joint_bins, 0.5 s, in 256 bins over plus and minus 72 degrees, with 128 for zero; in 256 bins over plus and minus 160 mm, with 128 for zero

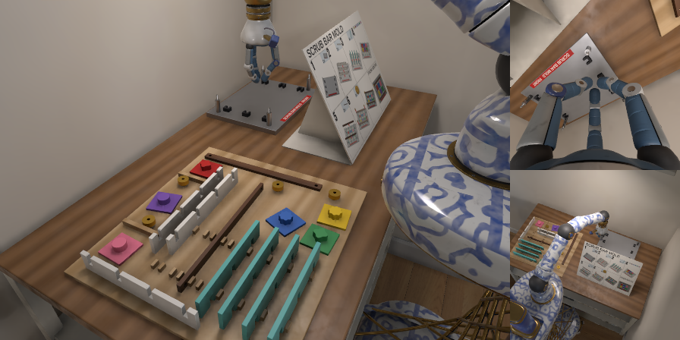R joints 8 53 -20 66 17 65 -50, 620 -184 154, 0 0 -100, 93 38 0, 9, tips 0 -13 147, 11 6 146, -11 6 146. Torso joints 575. Base. Camera 170 639 522, 40 -70 -59, -87 -48 -2

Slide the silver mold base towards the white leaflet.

129 135 129 130 131 119 127 18 128 128 128 128 128 128 128 128 128 128 128 128 128
